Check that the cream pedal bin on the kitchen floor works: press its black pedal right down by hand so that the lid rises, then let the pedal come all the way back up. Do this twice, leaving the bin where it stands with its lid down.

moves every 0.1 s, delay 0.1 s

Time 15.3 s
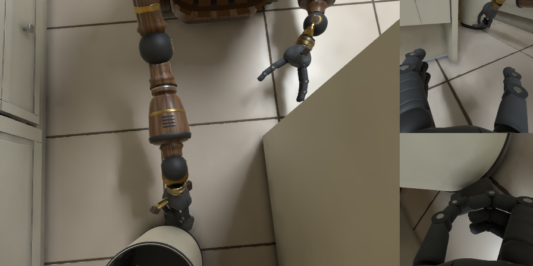C580 R483750225502576435428546552000t500499646i523512608m500511608r477511608e469693347 L568737333454522414412498547126t500576645i523426647m500426647r477426647e600706467

hold
hold
hold
hold
R500505500
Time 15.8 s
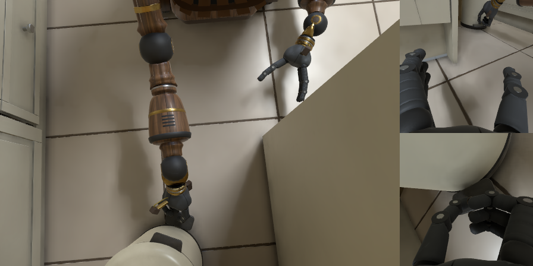C580 R483749225502576435428546552000t500500645i523512608m500511608r477511608e469693347 L568737333454522414412498547126t500576645i523426647m500426647r477426647e600706467

R500511500
R500513500
R500513500
R499519502
R498524503
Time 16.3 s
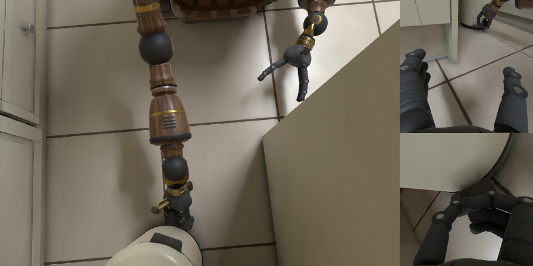C580 R483752224502575434428547551000t500502643i523511608m500511608r477511608e469691346 L568737333454522414412498547126t500576645i523426647m500426647r477426647e600706467

R498526504t500498502 L500501500500500500500
R498527504
R498526504
R497524505t500498503
R498519505t500498503
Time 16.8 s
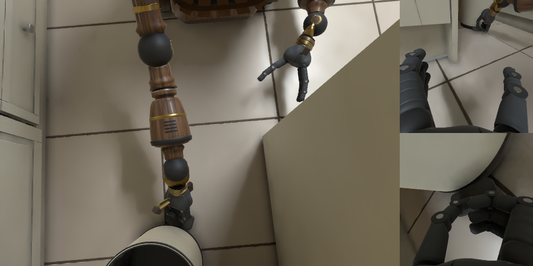C580 R483758224502575434428547551000t500501643i523512608m500511608r477511608e469688343 L568737333454522414412498547126t500576645i523426647m500426647r477426647e600706467

Rt500498503
Rt500497504
R498513504
Rt500496504
Rt500495504
R498513504t500494505
R498508504
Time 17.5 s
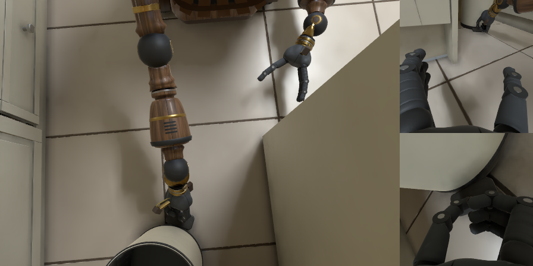C580 R483758224502575434428547551000t500502644i523512608m500511608r477511608e469688343 L568737333454522414412498547126t500576645i523426647m500426647r477426647e600706467

R498503503t500493505
R499498502
R500494501t500494503
R500491500t500495502
R500492500
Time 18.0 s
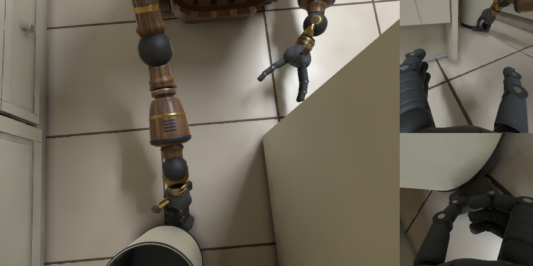C580 R483757225502576435428546552000t500497648i523512608m500511608r477511608e469691345 L568737333454522414412498547126t500576645i523426647m500426647r477426647e600706467

R500493500t500498500
R500493500t500500499
R500493500t500501499
R500492500t500502498
R500490500t500505497
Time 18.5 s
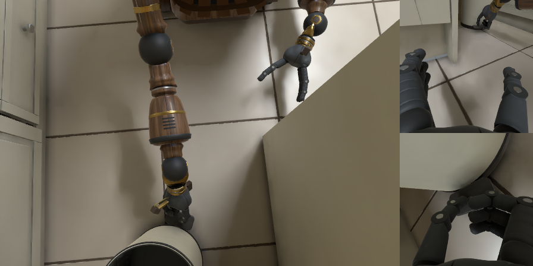C580 R483752225502576435428546552000t500494649i523512608m500511608r477511608e469692346 L568737333454522414412498547126t500576645i523426647m500426647r477426647e600706467

R500488501t500505497
R500484502
R501480504
R502475508
R502471513
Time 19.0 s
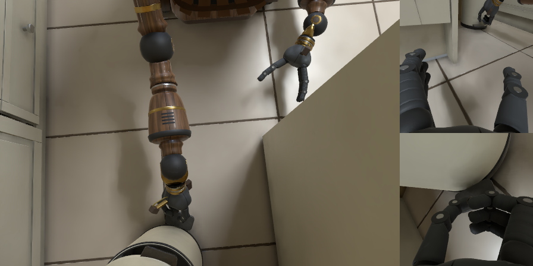C580 R483745226502576435428546552000t500499646i523511608m500511608r477511608e469695349 L568737333454522414412498547126t500576645i523426647m500426647r477426647e600706467

R503468518
R504468522
R504468524
R504469524
R504471524
